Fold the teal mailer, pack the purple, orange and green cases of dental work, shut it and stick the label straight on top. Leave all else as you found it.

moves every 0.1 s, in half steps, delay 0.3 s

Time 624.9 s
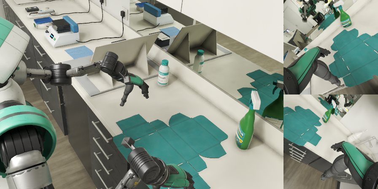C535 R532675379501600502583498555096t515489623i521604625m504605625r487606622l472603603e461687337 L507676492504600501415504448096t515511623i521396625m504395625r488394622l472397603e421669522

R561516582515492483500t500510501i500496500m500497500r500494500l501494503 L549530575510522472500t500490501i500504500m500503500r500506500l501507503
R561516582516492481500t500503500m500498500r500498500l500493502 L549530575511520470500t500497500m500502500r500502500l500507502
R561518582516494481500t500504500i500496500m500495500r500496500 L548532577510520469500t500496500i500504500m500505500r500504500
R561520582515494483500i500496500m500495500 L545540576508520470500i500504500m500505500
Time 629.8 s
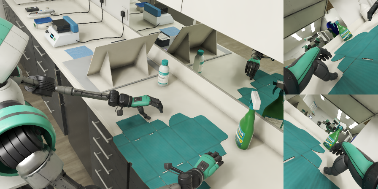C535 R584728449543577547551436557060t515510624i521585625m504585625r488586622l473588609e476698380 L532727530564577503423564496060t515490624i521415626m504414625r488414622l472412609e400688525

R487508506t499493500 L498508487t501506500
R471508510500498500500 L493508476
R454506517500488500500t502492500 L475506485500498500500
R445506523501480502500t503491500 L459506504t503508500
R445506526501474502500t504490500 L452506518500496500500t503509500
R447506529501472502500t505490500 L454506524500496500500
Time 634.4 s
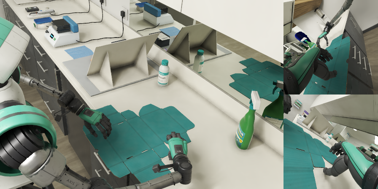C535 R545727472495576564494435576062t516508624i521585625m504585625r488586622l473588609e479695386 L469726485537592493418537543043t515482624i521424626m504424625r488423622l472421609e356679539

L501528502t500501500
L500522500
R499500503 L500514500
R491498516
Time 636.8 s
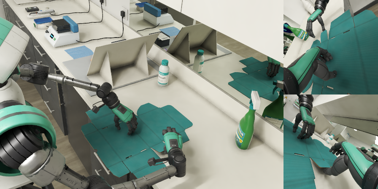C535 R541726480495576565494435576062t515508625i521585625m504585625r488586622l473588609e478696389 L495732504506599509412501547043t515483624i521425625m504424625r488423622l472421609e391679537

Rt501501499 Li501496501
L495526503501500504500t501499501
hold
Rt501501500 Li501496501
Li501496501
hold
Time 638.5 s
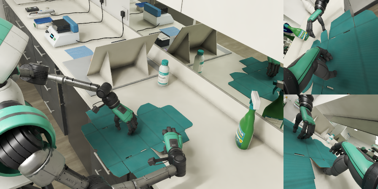C535 R541726480495577563493436577062t515508624i521585625m504585625r488585622l473587610e478696390 L495732504506599509412501547043t515483625i521426625m504424625r488423622l472421609e391679537

R484476533483494497500t499488500m500502500r500503500
R482482537484494499500t499484500 Li501492501
R478490539484492499500t500491500 Li501491501
R478496542483492497500t501496500
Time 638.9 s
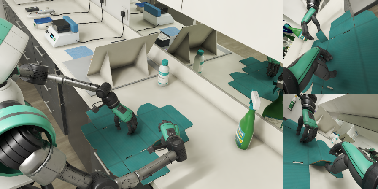C535 R537721486492585552487447584041t516522624i521576625m504580625r488581622l473582609e481693391 L495732504507599509412502547043t515483624i521425626m504424625r488423622l472421609e391679537

R478502542483494497500t502500500
R477510540484494499500t502502500 Li501491500
R479518536486494497500t502504500 Li501490500
R480524535486492497500t502505500
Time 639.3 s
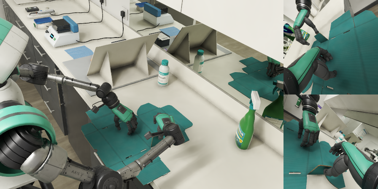C535 R532718493492591541481458589063t513505624i521582625m504583625r488583622l472585609e484689396 L495732504507599509412502547043t515482624i521425626m504424625r488423622l472421609e391679537

R482530534486492497500t502505500
R484536530485494496500t502505501 L499504503t501507500i501485500m500495500r500495500l500495500
R487542523487494495500t502505501 L502462506498500501500t502513500i501479500m500491500r500491500l501493501e497480514
R493508512491496497500t500507500i500495500m500495500r500495500l501495500 L502434528492500488500t500511500i501480499
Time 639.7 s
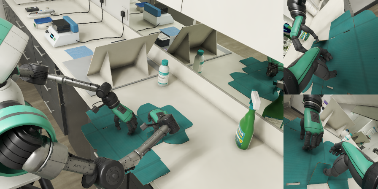C535 R526722501492595530475469592061t514506624i521582625m504583625r488583622l472585609e484686404 L495732504506599509412501547043t515482624i521424625m504424625r488423622l472421609e391679537

R499440496498500497500t499505500 L494438562484500477500t499505500i499500500l501498500
R491406472503506498500t499504500i500495500r500495500l500495500e516504445 L486458585478502471500i499509500l500498499
R469416448508512497500t499501500i500499500m500501500r500497500 L485470598477502470500t499499500i499510501
R447452430508514497500t500508499i500496499m500498500 L488482603476502468500
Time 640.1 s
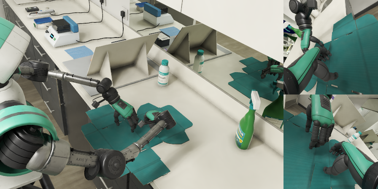C535 R524728505493598520470479593055t516512625i521582626m504582625r488583622l472584609e484684410 L495725507509599507412504547066t516492624i522405625m504416625r488415622l473413610e389676539

R429488420511514498500t501515498i500492499m500496500 L489494604476502468500i500502500
R415516425511512498500t500501500i500499500m500500501 L495510603477502467500
R404528437509512499500m500499500 L502528595479502469500
R397532449509514499500 L505540574479500473500
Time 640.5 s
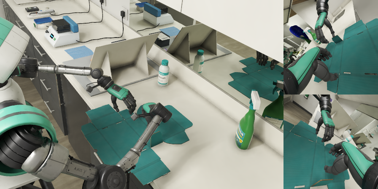C535 R518711496498597525477476594046t515516624i521577625m504579625r488577622l472579609e485689393 L493718526530595490417532545063t515492624i521414625m504415625r488414622l473412609e376675542

R397536456509514499500 L507544546483500478500
R399536458509512499500 L507534522490500485500
R401536459509512499500e417518428 L505516507495500493500
R419540466506508498500
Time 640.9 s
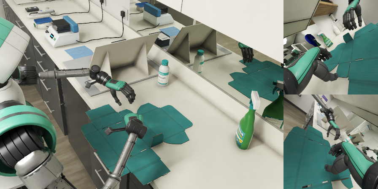C535 R498716482503595532486469594042t515518624i521575625m504576625r488577622l472579609e473698369 L494722546550583474427556539062t515492624i521415625m504415625r488414622l472412609e379684536

R452550482
R481550494 L500500500
R496540498
R500530500
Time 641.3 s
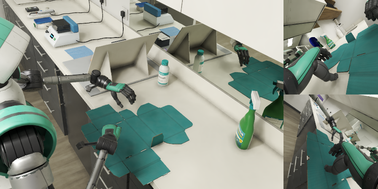C535 R477723474508592538494463593043t515518624i521576625m504576625r488577622l472579609e456702354 L495726548556577470432563536062t515492624i521415625m504415625r488414622l473412609e384687533

R502530499
R500524500
R500518500
L506500491
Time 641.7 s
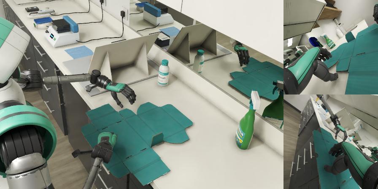C535 R475732473508592538494463593043t515518624i521576625m504576625r488577622l472579609e453702352 L496726548556578470431563536062t515492624i521415625m504415625r488414622l472412609e383687533

L517500479
L525500469
R500502500 L525500469
R498492501 L517498476
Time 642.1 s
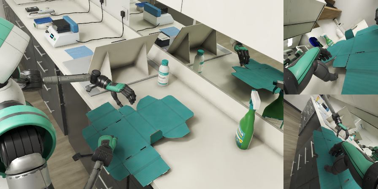C535 R475736473508592538493463593043t515518624i521576625m504576625r488577622l472579609e453702352 L496726548556578470431563536062t515492624i521415625m504415625r488414622l472412609e383687533

R498476504
R513458513497500499500 L502500499
R537446526493500500500
R564454536483500500500
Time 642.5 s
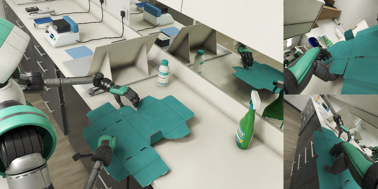C535 R475736473508592538494463593043t515518624i521576625m504576625r488577622l472579609e453703352 L501726541556578470431563536063t515492624i521415625m504415625r488414622l472412609e385688532

R586478548470500499500e569500601
R595492554462500497500
R593496555462502497500 Lt501499500
R573508542469502497500
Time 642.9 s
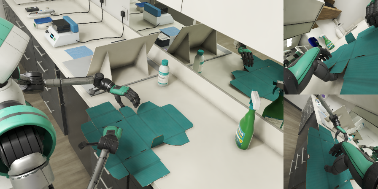C535 R482726478508595531493469595043t515517624i521576625m504576625r488577622l472579609e461703361 L501726541556578470431563536063t515492624i521415625m504415625r488414622l472412609e386688531

R540530523481500496500
R515540507492500498500
R503532501
R499524498 L499498498
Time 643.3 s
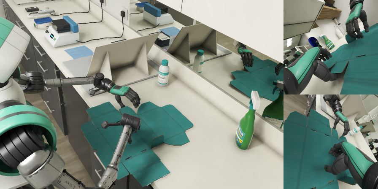C535 R502727488509599504494496600043t515517624i521576625m504576625r488577622l472579609e475699385 L501726542556578470431563536062t515492624i521415625m504415625r488414622l473412609e386688531

R499520498 Lt500499500
R501522497i500501500
R501524497
R501526497
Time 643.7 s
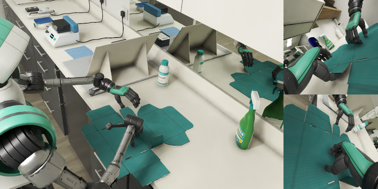C535 R504733489510600501494499600043t515517624i521575625m504576625r488577622l472579609e475699387 L501726541556578470431563536062t515492624i521415625m504415625r488414622l472412609e386688531

Ri501502501
Rt501502500i501503501
hold
hold
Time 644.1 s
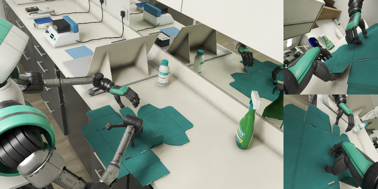C535 R504733489510599501494500600044t515516624i521574625m504576625r488577622l472579609e475699388 L500726541556577470431563536062t515492624i521415625m504415625r488414622l472412609e386688531

Rt501502501i500504501
Rt501503501
Ri500505501 L505502504
hold
Ri501505501
hold
L504502502
